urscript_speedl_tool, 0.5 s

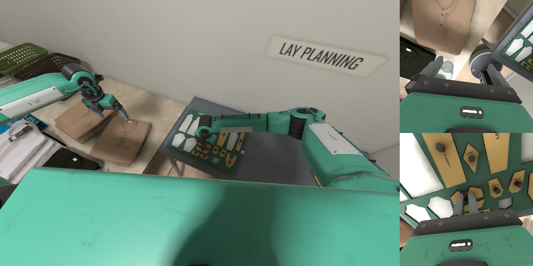R 30 715 354, 0 100 1, 85 0 -53, 11. L -405 497 392, 0 100 0, 100 0 -7, 110. Base. Camera 746, 0 86 52, 100 0 0

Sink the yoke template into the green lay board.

speedl(in_tool([0.000, 0.001, 0.009, 0.00, 0.00, 0.00]), a=5) # right
rq_move(191) # right
speedl(in_tool([0.000, 0.000, 0.000, 0.00, 0.00, 0.00]), a=5) # left
rq_move(0) # left
set_base([0.000, 0.000, 0.000])
